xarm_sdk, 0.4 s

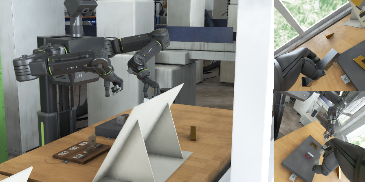R 454 -221 176, -1 6 -100, -10 99 6, 11, tips 15 22 91, 14 56 91, 6 36 62, -8 33 55, -18 33 50. L 463 64 110, 3 -19 -98, -99 -16 0, 19, tips 13 -22 104, 15 -54 106, 4 -54 105, -10 -53 102, -24 -49 92. Base. Camera 1479 -1513 525, -56 81 -19, 82 57 -1
right.set_servo_cartesian([454.3, -221.0, 175.5, 176.8, -0.1, -174.5])
right.set_gripper_position(116)
right.move_thumb(14.5, 22.5, 90.8)
right.move_index(14.4, 56.2, 91.5)
right.move_middle(5.6, 36.1, 62.1)
right.move_ring(-8.4, 33.5, 55.2)
right.move_little(-18.2, 33.2, 49.6)
left.set_servo_cartesian([462.7, 63.8, 109.6, -179.8, -11.1, -80.7])
left.set_gripper_position(202)
left.move_thumb(13.0, -22.3, 104.4)
left.move_index(14.9, -54.2, 105.8)
left.move_middle(3.6, -53.8, 105.3)
left.move_ring(-10.2, -52.6, 102.1)
left.move_little(-23.6, -49.3, 91.9)
base.move(0.0, 0.0, 0.0)

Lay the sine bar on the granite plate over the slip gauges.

right.set_servo_cartesian([453.9, -221.4, 175.5, 176.8, -0.2, -174.4])
right.set_gripper_position(122)
right.move_thumb(14.6, 22.5, 90.9)
right.move_middle(5.6, 36.1, 62.2)
right.move_ring(-8.4, 33.4, 54.5)
right.move_little(-17.8, 33.2, 48.9)
left.set_servo_cartesian([452.9, -54.1, 129.5, -179.7, -18.1, -82.2])
left.set_gripper_position(46)
left.move_thumb(13.5, -51.3, 92.4)
left.move_index(16.3, -34.9, 98.6)
left.move_middle(3.4, -46.6, 101.9)
left.move_ring(-10.7, -50.5, 101.6)
left.move_little(-22.9, -48.7, 91.6)
